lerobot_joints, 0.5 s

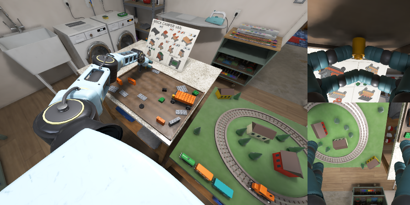R joints 131 6 -119 29 -50 115 111, 546 -165 1301, 0 0 -100, 0 100 0, 112, tips 19 -66 131, 19 66 131, -19 66 131, -19 -66 131. L joints 77 51 -100 35 -83 29 96, 671 598 906, 64 24 -73, -34 94 0, 9, tips 19 12 107, 19 -13 108, -19 -5 106, -19 5 106. Torso joints 715. Base. Head 40 53. Camera 112 50 1408, 46 39 -80, 64 -76 0
{"right_j1.pos": 131.5, "right_j2.pos": 6.4, "right_j3.pos": -119.0, "right_j4.pos": 28.9, "right_j5.pos": -50.1, "right_j6.pos": 115.5, "right_j7.pos": 111.0, "right_grip.pos": 100, "right_thumb_x.pos": 18.6, "right_thumb_y.pos": -65.9, "right_thumb_z.pos": 131.1, "right_index_x.pos": 18.6, "right_index_y.pos": 65.7, "right_index_z.pos": 131.2, "right_middle_x.pos": -18.6, "right_middle_y.pos": 65.7, "right_middle_z.pos": 131.2, "right_ring_x.pos": -18.6, "right_ring_y.pos": -65.7, "right_ring_z.pos": 131.2, "left_j1.pos": 77.3, "left_j2.pos": 51.4, "left_j3.pos": -99.7, "left_j4.pos": 35.4, "left_j5.pos": -82.8, "left_j6.pos": 29.3, "left_j7.pos": 96.1, "left_grip.pos": 8, "left_thumb_x.pos": 18.6, "left_thumb_y.pos": 12.1, "left_thumb_z.pos": 106.7, "left_index_x.pos": 18.6, "left_index_y.pos": -12.8, "left_index_z.pos": 107.8, "left_middle_x.pos": -18.6, "left_middle_y.pos": -4.6, "left_middle_z.pos": 106.4, "left_ring_x.pos": -18.6, "left_ring_y.pos": 4.8, "left_ring_z.pos": 106.3, "t1.pos": 715.5, "forward.pos": 0.0, "left.pos": 0.0, "turn_left.pos": 0.0, "pan.pos": 40.1, "tilt.pos": 52.6}

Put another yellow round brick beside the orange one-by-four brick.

{"right_j1.pos": 131.6, "right_j2.pos": 6.5, "right_j3.pos": -118.9, "right_j4.pos": 29.2, "right_j5.pos": -50.0, "right_j6.pos": 115.4, "right_j7.pos": 111.2, "right_grip.pos": 100, "right_thumb_x.pos": 18.6, "right_thumb_y.pos": -65.8, "right_thumb_z.pos": 131.2, "right_index_x.pos": 18.6, "right_index_y.pos": 65.7, "right_index_z.pos": 131.2, "right_middle_x.pos": -18.6, "right_middle_y.pos": 65.7, "right_middle_z.pos": 131.2, "right_ring_x.pos": -18.6, "right_ring_y.pos": -65.7, "right_ring_z.pos": 131.2, "left_j1.pos": 80.1, "left_j2.pos": 56.1, "left_j3.pos": -100.4, "left_j4.pos": 43.9, "left_j5.pos": -84.8, "left_j6.pos": 30.2, "left_j7.pos": 96.8, "left_grip.pos": 0, "left_thumb_x.pos": 18.6, "left_thumb_y.pos": 0.1, "left_thumb_z.pos": 98.7, "left_index_x.pos": 18.6, "left_index_y.pos": 5.6, "left_index_z.pos": 92.0, "left_middle_x.pos": -18.6, "left_middle_y.pos": 11.2, "left_middle_z.pos": 91.8, "left_ring_x.pos": -18.6, "left_ring_y.pos": -11.0, "left_ring_z.pos": 91.8, "t1.pos": 715.5, "forward.pos": 0.1, "left.pos": 0.0, "turn_left.pos": 0.0, "pan.pos": 40.1, "tilt.pos": 52.6}
